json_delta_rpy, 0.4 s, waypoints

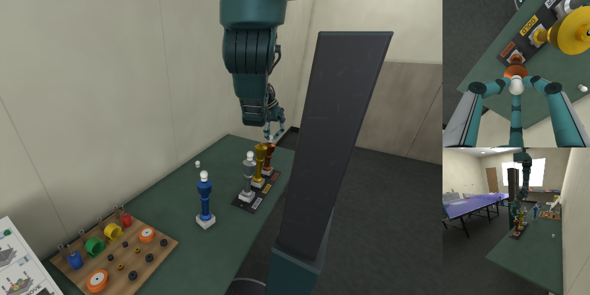R 166 -509 243, 1 0 -100, 97 25 1, 25, tips 0 -20 153, 18 11 154, -18 10 153. Base. Camera -136 461 697, 47 -75 -47, -85 -53 1

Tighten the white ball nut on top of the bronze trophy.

{"arm": {"position": {"x": -0.2, "y": 0.4, "z": 11.7}, "rotation": {"roll": 0.5, "pitch": 0.9, "yaw": -6.7}, "grip": 0.13, "thumb": {"thumb_x": 0.0, "thumb_y": 0.3, "thumb_z": -1.0}, "index": {"index_x": -1.3, "index_y": -1.2, "index_z": -1.8}, "middle": {"middle_x": 0.9, "middle_y": -0.9, "middle_z": -0.5}}, "base": {"forward": -0.3, "left": 0.0, "turn_left": 0.0}}
